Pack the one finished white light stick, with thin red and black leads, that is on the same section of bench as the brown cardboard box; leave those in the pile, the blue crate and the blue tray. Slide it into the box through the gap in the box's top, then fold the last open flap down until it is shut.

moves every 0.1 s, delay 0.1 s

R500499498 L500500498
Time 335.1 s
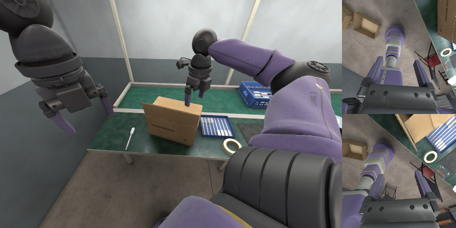C543 R522566338500600500575500566068e566530305 L458547294500600500575500566068e433509243

R495500500502500500500 L498499495
R486503502505501499500 L495498490
R475505505508503498500 L491497484
R465507509512504497500 L486496478
R457509512515504497500 L484495474
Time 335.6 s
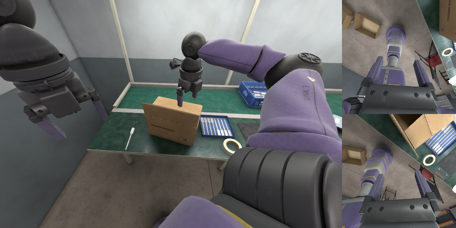C543 R514568340503600509577492563068e562527307 L455547289500600500575500566068e430509240

R452510513516505498500 L484495474
R451509512515506500500 L487496478
R450508510514507502494 L491497483
R449506507512508505500 L495498489
R447505504511510507490
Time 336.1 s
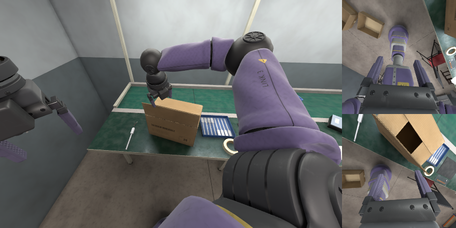C543 R489574348507594534584475549068e541520314 L449545279500600500575500566068e423509230

R447504502510511510500
R447503500509511512495
R448501497508511513500
R450501495507512513493
R451501493507512513500
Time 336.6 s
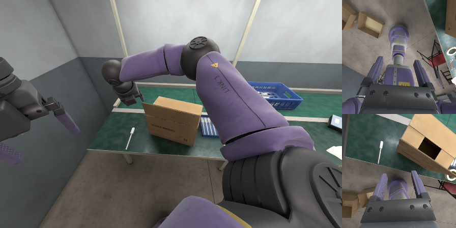C543 R460576349499588548595486527047e517522314 L449545278500600500575500566068e423509229

R451501490508512512491
R455501485508513510500
R460501479508513507495
R469501479507511504500 L501499498
R478501482506509502500
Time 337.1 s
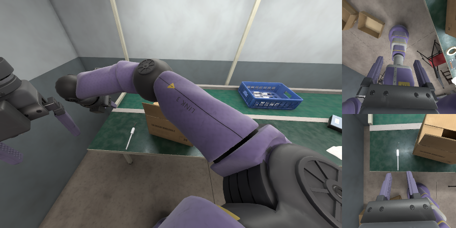C543 R436577342498580560600500503032e494528303 L449545278500600500575500566068e424509230

R489500488504505501500
R498500494
R503499498500500501500
hold
hold
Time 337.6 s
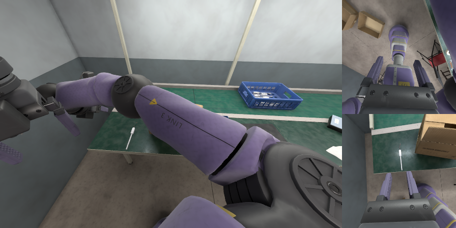C543 R431578339501577564600502496032e485532296 L449545278500600500575500566068e424509230

hold
hold
L502499498
hold
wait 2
R503501499 L502501499
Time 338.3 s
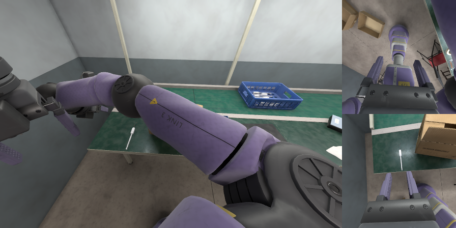C543 R431578339501577564600502496032e485532296 L449544278500600500575500566068e424509230

R503505498e497509497 L502504499e499508503
R503509498e498516499 L501509499e498516504
R503512499e499521501 L501513499e498521505
R503516499e499524501 L501516499e498524505
R503519499e499527501 L501519499e497527505
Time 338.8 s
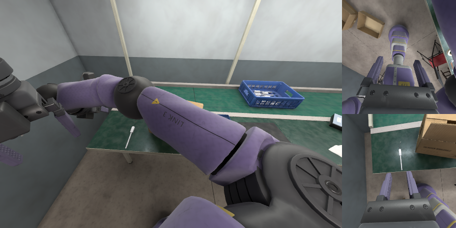C543 R431578338501577563600502496032e485532296 L449545278500600500575500566068e423509230

R504522499e499529501 L501523499e497529505
R503526498e498532501 L502526500e496530505
R503523498e498529500 L502523499e497527505
R503518499e498523500 L502518499e498522504
R503515499e498520500 L501516499e499520503
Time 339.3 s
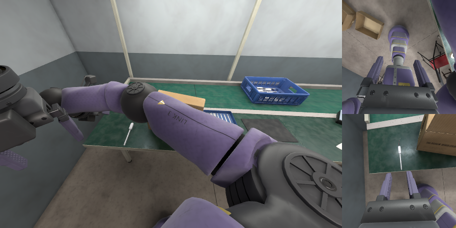C543 R432580337501577564600502496032e487536297 L450547277500600500575500566068e422513231

R503516498e498521500 L501516499e499522503
R503518498e498524500 L501517499e499524504
R503518499e498524500 L502518499e499523504
R503518499e497523500 L502518499e499522504
R502518498e497522500 L501518499e499522503
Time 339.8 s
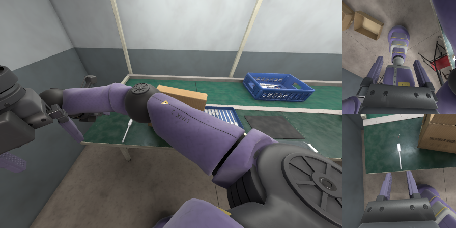C543 R433580337501577564600502496032e488538298 L451547276500600500575500566068e422515231

R502520498500500500500e497524500 L501520499e498524504
R503517499e498523501 L501518499e498523504
R503517499e498522501 L502517499e499521504
R502518499e497523500 L502518499e499522504
R502518499e497523501 L501519499e498523504
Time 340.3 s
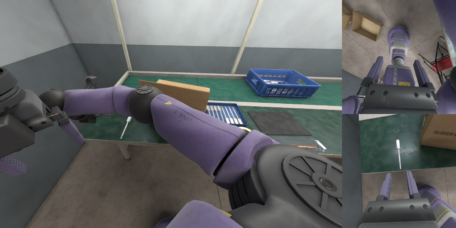C543 R434580335501577563600502496032e489539299 L452546275500600500575500566068e422516231

R502518499e498523501 L501519499e498523504
R502518499e498523501 L501518499e498522504
R503518498e498523501 L501518499e498522504
R503517498e498521501 L501516499e499520504
R502516499e497521501 L502516500e499520504
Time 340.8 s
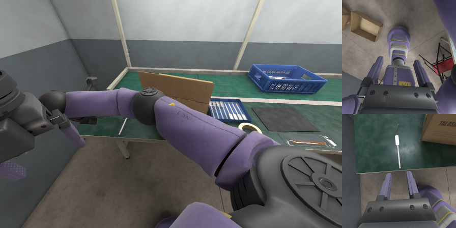C543 R435580334501577563600502496032e491541300 L453547273500600500575500566068e422517231

R502518499e497524501 L502519500e498522504
R502518499e497524501 L501519499e498522504
R502517499e497522501 L501517499e498521503
R502518499e497522501 L501517499e498522504
R502517499e497522501 L501517499e498522504
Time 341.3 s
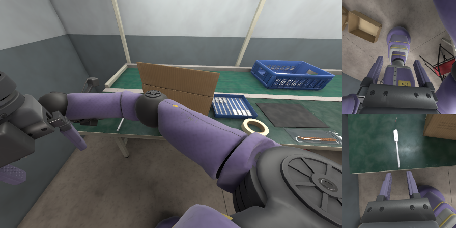C543 R436580332501577563600502496032e492543300 L454546272500600500575500566068e422518231

R502516499e497522501 L501517499e498521504
R502516499e497522501 L502517499e498520504
R502516499e497522501 L502516499e498520504
R502516499e497522501 L501516499e498520504
R501516499e497523501 L501517499e498521504
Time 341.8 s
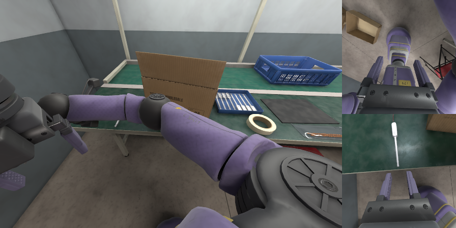C543 R438580331501577563600502496032e494545300 L456546270500600500575500566068e422519231

R502517499e497525501 L501518499e498523504
R502516499e497526501 L501516499e498522505
R502513499e497524501 L502513499e499520505
R502509499e496520500 L502510498e499516504
R502505499e497514498 L501505498e500511502
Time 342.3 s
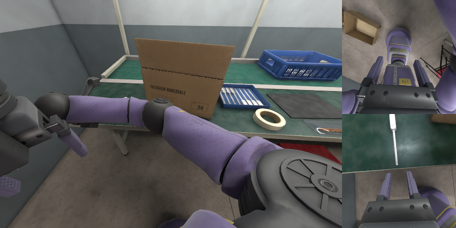C543 R440577328501577563600502496032e495548299 L458544268500600500575500566068e423519231

Re497507497
hold
R501500499
L501501500
hold
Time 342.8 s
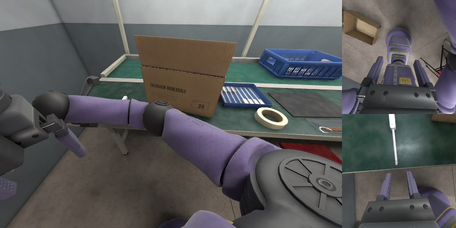C543 R440577328501577563600502496032e495550299 L458543267500600500575500566068e423519231

R501501500
R500506505
R499513510500500501496
R498519516
R498523520
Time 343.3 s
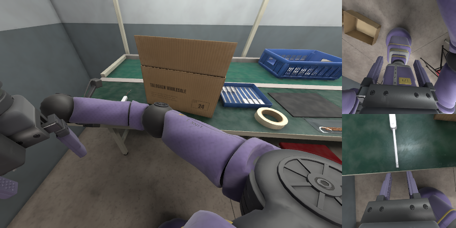C543 R439581332501577563600502496031e495551299 L458544268500600500575500566068e423520232

R499522518501500500500
R500518514
R501512509
R502507505
hold
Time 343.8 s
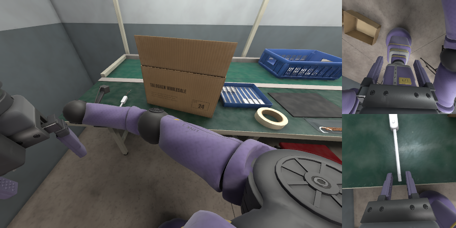C543 R438591340501577564600502496028e492553296 L458544268500600500575500566068e423520231

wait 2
R503500499500500500480
hold
R502499498
R502499498
hold
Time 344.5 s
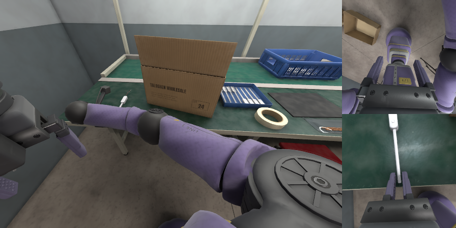C543 R438592340501577564600502496007e492553295 L458544268500600500575500566068e423520231

R503499499500500500497
hold
hold
R502499498
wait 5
R504498497
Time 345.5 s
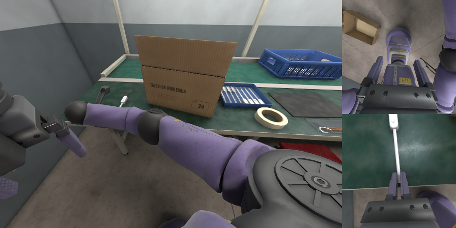C543 R438592340501577564600502496006e492553295 L458544268500600500575500566068e423520231

hold
hold
hold
R503498498 L501498499
R503492498e498492498 L502494498e501496500
R502485499500500501500e497483495 L502486498e501489499
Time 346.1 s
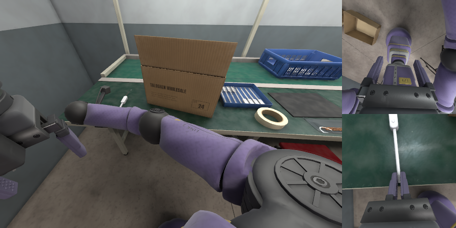C543 R438591340501577564600502496006e493554296 L458543268500600500575500566068e423519231

R502477499e496477492 L502479499e502482498
R503473498e496474491 L501474499501500500500e503478498
R503472498e495472491 L501472499e504477498
R502474498e494472490 L501475499e503478498
R502478499e494474490 L501480499e503480498
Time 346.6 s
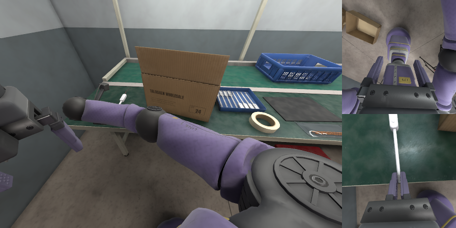C543 R437589342501577564600503496006e491551296 L457542269500600501575500566068e423518232

R503481498e494477490 L501482499e502482499
R503480498e494476489 L501480499e502481499
R503479498e493474488 L501479499e503480499
R503481498e492474487 L501481500e502482499
R504486498e489475482 L501486500e501485499
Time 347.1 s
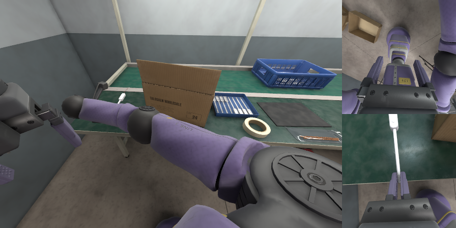C543 R434590344501577564600503496006e487550293 L455542271500600501575500566068e423518232

R504493498e490484485 L500494500499500500500e501492500
Re495495494 L500498499e501499501
hold
hold
L502499499
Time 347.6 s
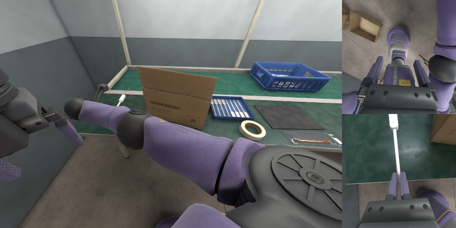C543 R433592345501577564600502496006e484549290 L454544272500600499575500566068e422520233

R505497497
R506491497500501500500
R507481496
R508468495500501501500
R509458496
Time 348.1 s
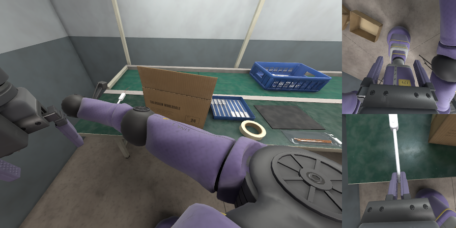C543 R434588345501577564600502495006e486549293 L454544272500600500575500566068e422520233

R510451496499501501500
R511448496499502501500
R513447495498502502500e505471508
R515447494497503504500e506472507
R519449493496504505500e507475506
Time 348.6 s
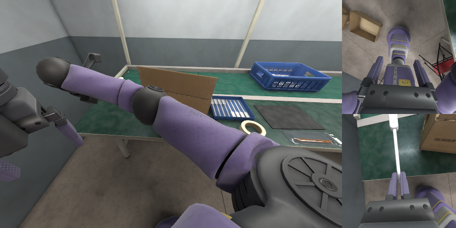C543 R438563343501578562600505493006e492539300 L454544272500600500575500566068e422520233

R523451492495505505500
R526452492494506506500
R527454491493507507500e514472504
R529455490492507508500e520464504
R531456490492508509500e525460502
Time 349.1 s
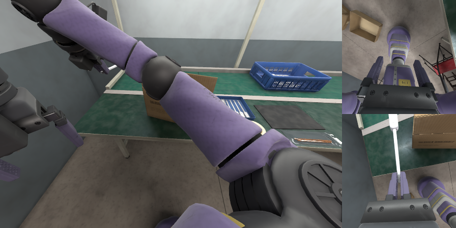C543 R450537340497584554597515482006e499526304 L454544272500600500575500566068e422520233

R532457490491509510500e527460498
R533457490490509510500e526462493
R534458489490509510500e525466490
R534459490490509510500e522469486
R533463492490510511500e520473485
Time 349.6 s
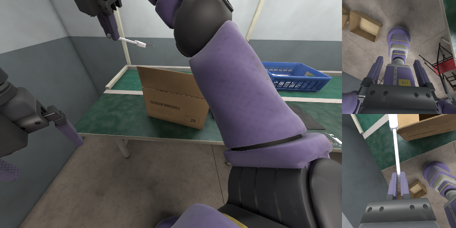C543 R467513335489591540589527464006e514505303 L454544272500600500575500566068e422520233

R532468493490510511500e516478484
R530473496490511511500e511482485
R527478499491512511500e506486487
R525485502491512511500e503491491
R523490504491512510500e499495494
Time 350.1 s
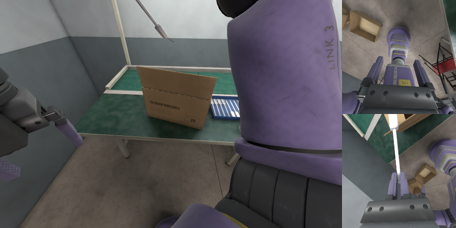C543 R483496333475593526573535441006e524493295 L454544273500600500575500566068e422520233

R520495507492512510500e499499498
R518500509492513510500e501502503
R516505511492513509500e505506508
R514509512492513509500e511508511
R513513514492514509500e517510512
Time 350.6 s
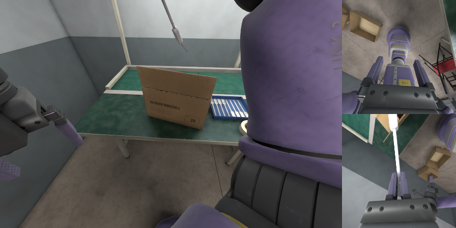C543 R494494339462591518549536420006e527492295 L454544273500600500575500566068e422520233

R511515515492514509500e519512513
R509518517492514509500e518514512
R508521518493514509500e517516513
R507523519493514509500e515517513
R506524520493514508500
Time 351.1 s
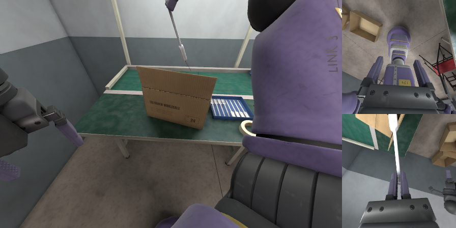C543 R499503349451586515520528406006e538498301 L453544272500600500575500566068e422520233

R506525520493515508500
R506525520493515509500
R507525521492514509500
R507525521492514509500
R506524520493514508500
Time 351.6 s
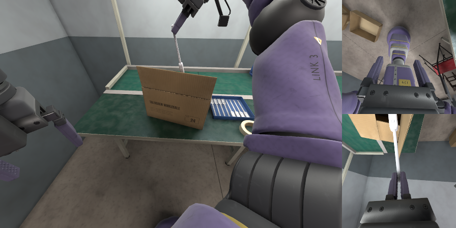C543 R503517362441579517489514402006e544508307 L453544272500600500575500566068e421520233

R506522519494513507500
R505518515495510506500
R503513510497508505500
R502507504
R501502498500501500500
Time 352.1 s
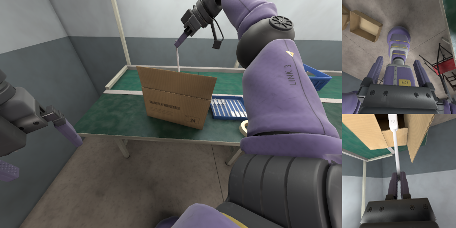C543 R506528373436573522467500405006e544514310 L453544272500600500575500566068e421520232

hold
R500500496500500500500
R500500496
hold
hold
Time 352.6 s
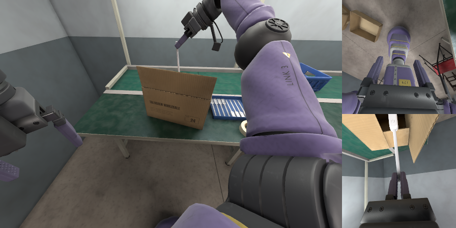C543 R506529374436573522467499406006e543515310 L453544272500600500575500566068e421520233

R500509495500500499500
R500520495499500497500
R501531496499500496500
R500539496498500494500
R500545496498500493500e506512502
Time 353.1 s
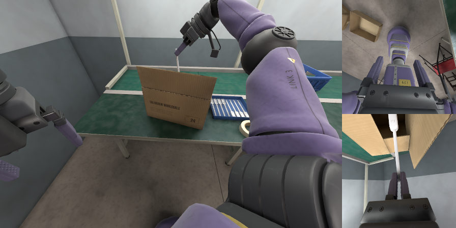C543 R506537373438576522467500406006e548519310 L453544272500600500575500566068e421520233

R500548496498500493500
R500547495497500493500
R500545496497500492500
R500543496497500490500
R499539496497500490500
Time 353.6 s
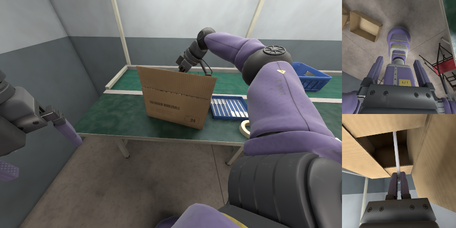C543 R506563373450585517467499406006e551526312 L453544272500600500575500566068e421520233

R499534496497500489500
R499530496496500488500
R499523496497500490500
R499515496498500493522
R500507497499500496500
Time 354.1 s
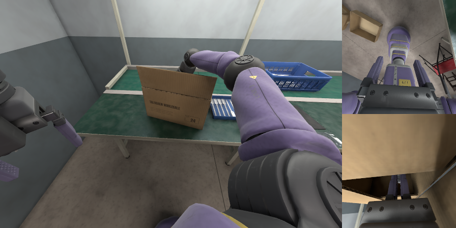C543 R505582372468594511467500406006e543530314 L453544272500600500575500566068e422520232

hold
hold
hold
hold
hold
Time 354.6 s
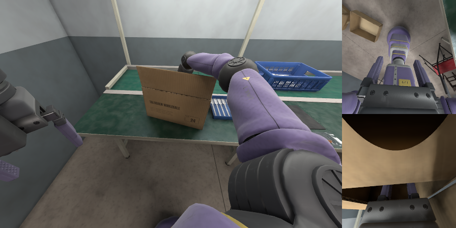C543 R505584372471595510467500406028e540531315 L454544272500600500575500566068e422520233

hold
R500498496
R499498495
hold
R500499497
R500499497
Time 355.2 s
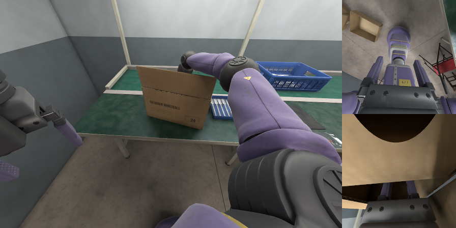C543 R504584372471595510467500406028e541531315 L453544272500600500575500566068e422520233

hold
R501497497
R506490498500501498500
R510481498499501497500
R513469495498500496500
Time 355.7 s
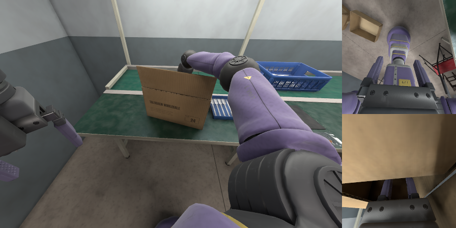C543 R505582372472595510466500406028e541530315 L453544272500600499575500566068e422520233

R515459493498500494500
R516453492498500493500
R516450490498500493500
R515449487498500493500
R512451482497500493500
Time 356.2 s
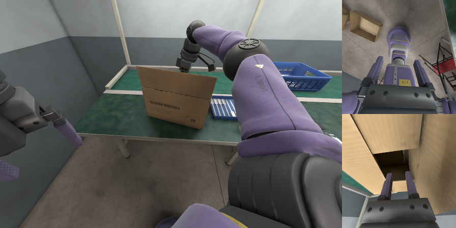C543 R513561370482598507466500406028e540521313 L453544272500600499575500566068e422520233

R507456472497500493500
R502463462498500494500
R495478454498500495500
R489494449
R488510451499500498500
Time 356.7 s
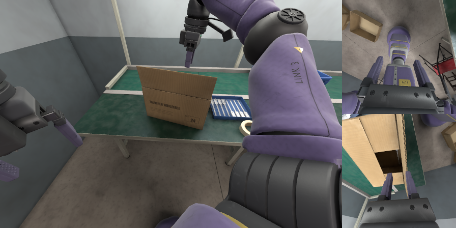C543 R516540355493600503466501406028e547512308 L454544272500600499575500566068e422520233

R492521462499500498500
R499527490e507509501
R505526517
R506516532
R506508537
